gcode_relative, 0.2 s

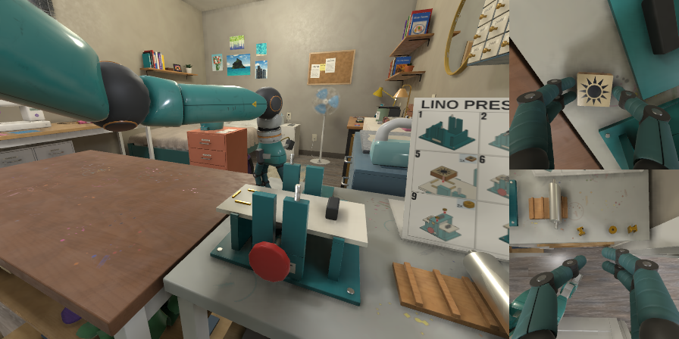R 418 -206 218, 38 16 -91, 39 -92 1, 22, tips 0 -20 146, 12 19 146, -12 19 147. L 585 415 20, 13 -3 -99, -12 -99 1, 54, tips 0 36 146, 12 -35 147, -12 -34 147. Base. Head 46 19. Camera 173 67 268, 66 68 -32, 72 -70 0

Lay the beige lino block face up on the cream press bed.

T2 G91 G1 X0.0 Y0.0 Z0.0 A0.0 B0.0 C0.0 S44.9
T2 M100 (thumb) 0.0 -2.8 0.0
T2 M100 (index) 0.0 2.7 0.0
T2 M100 (middle) 0.0 2.7 0.0
